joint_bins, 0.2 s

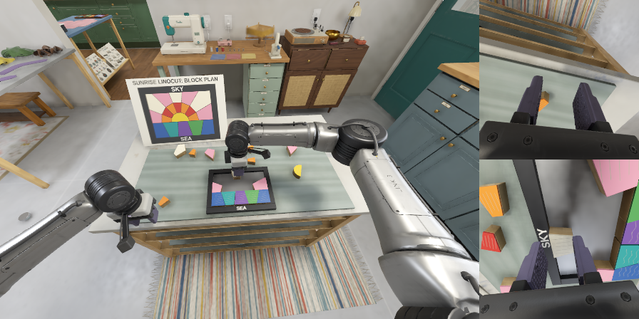R joints 87 42 -94 96 87 -84 -13, 555 -213 806, 0 1 -100, -92 39 0, 36. L joints 83 34 -86 102 84 -91 47, 521 132 821, 0 0 -100, 35 94 0, 42. Torso joints 253. Base. Head -29 51. Camera 227 -37 1318, 55 -31 -77, -49 -87 0

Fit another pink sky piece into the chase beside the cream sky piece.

130 138 130 129 130 125 92 156 128 128 128 128 128 128 128 114 128 128 128 128 128 128
